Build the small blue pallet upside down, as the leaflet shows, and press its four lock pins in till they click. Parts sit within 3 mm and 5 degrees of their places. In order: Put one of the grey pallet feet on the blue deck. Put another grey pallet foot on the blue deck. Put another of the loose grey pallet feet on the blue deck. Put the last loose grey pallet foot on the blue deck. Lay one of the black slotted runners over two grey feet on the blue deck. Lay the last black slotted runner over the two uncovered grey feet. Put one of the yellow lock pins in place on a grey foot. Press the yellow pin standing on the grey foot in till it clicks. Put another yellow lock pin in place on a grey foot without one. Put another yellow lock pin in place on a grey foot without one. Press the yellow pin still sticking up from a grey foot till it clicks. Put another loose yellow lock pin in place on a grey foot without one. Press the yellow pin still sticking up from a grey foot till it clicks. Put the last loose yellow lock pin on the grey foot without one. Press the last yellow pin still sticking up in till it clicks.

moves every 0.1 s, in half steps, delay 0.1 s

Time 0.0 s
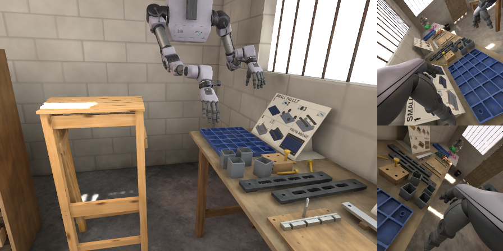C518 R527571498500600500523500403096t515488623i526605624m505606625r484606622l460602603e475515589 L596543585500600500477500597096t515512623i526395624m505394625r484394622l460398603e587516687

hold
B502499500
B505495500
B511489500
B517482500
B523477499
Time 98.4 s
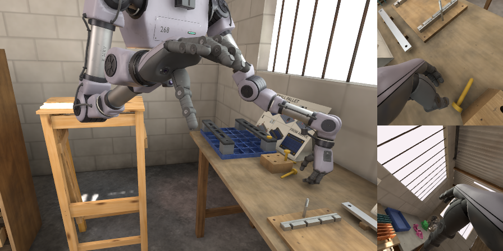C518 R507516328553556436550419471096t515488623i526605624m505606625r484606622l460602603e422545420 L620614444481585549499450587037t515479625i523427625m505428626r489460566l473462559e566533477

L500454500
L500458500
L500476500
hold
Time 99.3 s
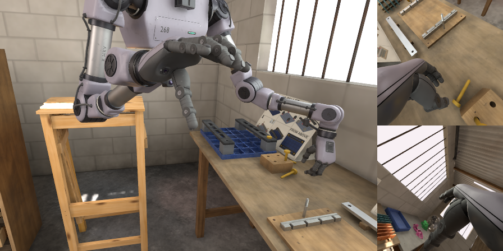C518 R507516328553556436550419471096t515488623i526605624m505606625r484606622l460602603e422545420 L620605443481587545499454589036t515479625i523427625m505428626r489460566l473462559e563536483

L474520517441508499500t500495500i500505500m500505500
L478522515446506500500t501498500i500501500m500501500
L483518512456504499500t501494499i500503500m500503499r500500499l500500499
L491512505474502499500t500499500m500501500r500500501l500500501
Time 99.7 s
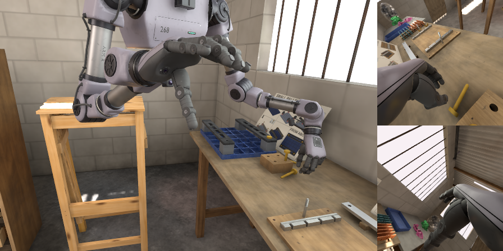C518 R507516328553556436550419471096t515488623i526605624m505606625r484606622l460602603e422545420 L615608446484598512504488599024t515472625i522433625m505434626r489460566l473462559e560539504

L496506502t500497499m500503499r500499500l500501500
Lt500502500m500499500r500500501l500500501
Lt500501500m500499500
L498498502500504500500m500499500
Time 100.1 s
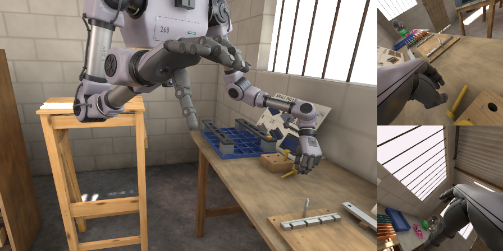C518 R507516328553556436550419471096t515488623i526605624m505606625r484606622l460602603e422545420 L614609446485599501504500600019t515470624i522435625m505436625r489460566l473463559e559538509

L498492504498518498500i500501500
L501486508496536496500
L504484516493552495500
L504486522493564493500
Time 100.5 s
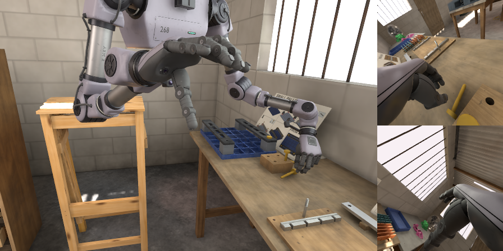C518 R507516328553556436550419471096t515488623i526605624m505606625r484606622l460602603e422545420 L614608447486599501517501599021t515471624i522436625m505435625r489460566l473462560e561538509

L505492528493568493500
L503496528493566495500
L503500530493566495500
L503502528493564493500
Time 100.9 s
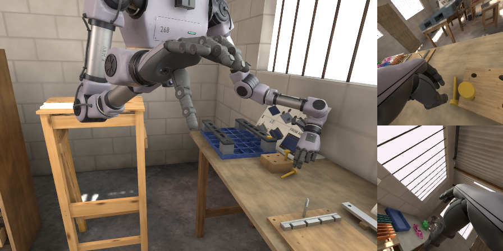C518 R507516328553556436550419471096t515488623i526605624m505606625r484606622l460602603e422545420 L615606452492600501559504581020t515471624i522436625m505435625r489460566l473462560e568534504

L503502524493556495500
L502502520496544496500
L501500512500524498500
L500500504
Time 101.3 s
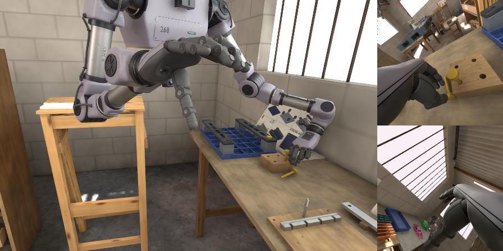C518 R507516328553556436550419471096t515488623i526605624m505606625r484606622l460602603e422545420 L616607457496600498586504551020t515471624i522436625m505435625r489460566l473462560e572532497

L500500500500502500500
hold
hold
L500520500
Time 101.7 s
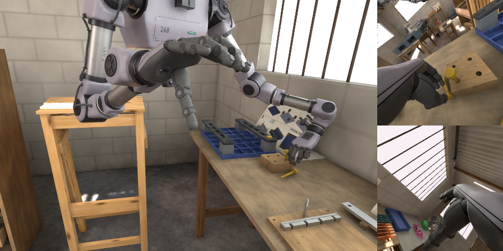C518 R507516328553556436550419471096t515488623i526605624m505606625r484606622l460602603e422545420 L616607457497600498588504548020t515471624i522436625m505435625r489460566l473462560e572532497

L500538500
L500546500
L500538500
L502522500502500498500
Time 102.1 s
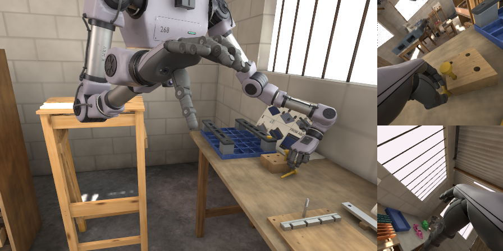C518 R507516328553556436550419471096t515488623i526605624m505606625r484606622l460602603e422545420 L616613457496600498588504548020t515471624i522436625m505435625r489460566l473462560e573531492

L500508500
L500502500
hold
Lm500500501
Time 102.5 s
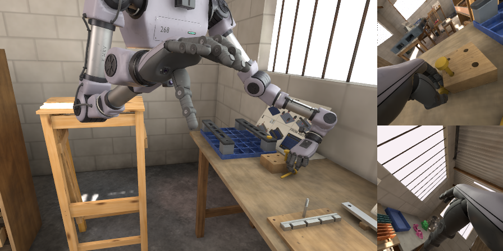C518 R507516328553556436550419471096t515488623i526605624m505606625r484606622l460602603e422545420 L616616457497600498588503548020t515471624i522436625m505435625r489460566l473462560e574530489

hold
Lm500501501
hold
hold
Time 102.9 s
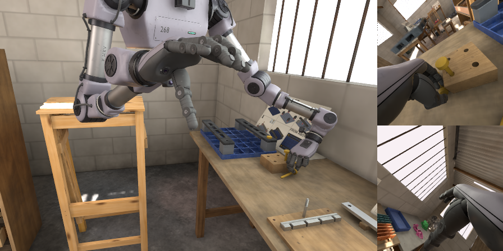C518 R507516328553556436550419471096t515488623i526605624m505606625r484606622l460602603e422545420 L616615457497600498588503548020t515471624i522436625m505436625r489460566l473462560e574530489

hold
Li500499500
Lt500498500i500502500m500504499
Lt500496500i500505500m500506499
